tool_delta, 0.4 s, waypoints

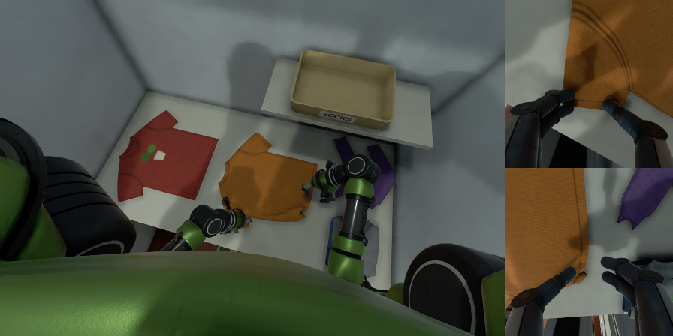R 237 806 233, -4 99 -14, 97 0 -26, 34, tips 0 -26 145, 12 25 147, -12 25 146. L -64 873 135, 0 100 0, 96 0 29, 38, tips 0 28 145, 12 -27 146, -12 -28 146. Base. Camera 891, 0 92 40, 100 0 0

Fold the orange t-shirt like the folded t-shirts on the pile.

R500500500500500500501t500499500i500501500m500500500 L500495501500500500463t500476491i500518495m500519495
